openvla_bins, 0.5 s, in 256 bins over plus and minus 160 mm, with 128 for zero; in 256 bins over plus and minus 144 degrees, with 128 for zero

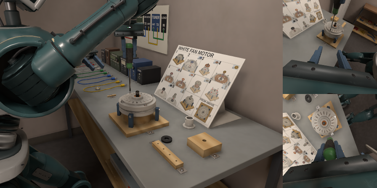R -48 -159 859, 1 93 36, -98 8 -20, 29. L -207 -128 999, 65 70 -29, -62 28 -73, 48. Base. Camera 436, 0 -93 -36

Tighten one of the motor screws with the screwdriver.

130 128 131 128 76 108 3 128 128 128 128 128 128 112 128 128 128
